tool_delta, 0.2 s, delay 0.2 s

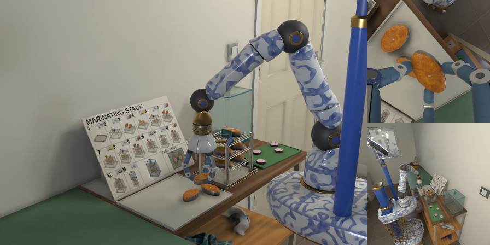R 51 595 1293, 0 100 0, -39 0 -92, 47, tips 0 -35 146, 26 15 146, -26 15 146. Base. Camera 704, 0 30 95, 100 1 0

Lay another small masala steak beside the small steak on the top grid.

R497468453501501535486t500504499i491495497m508498498 B500500500
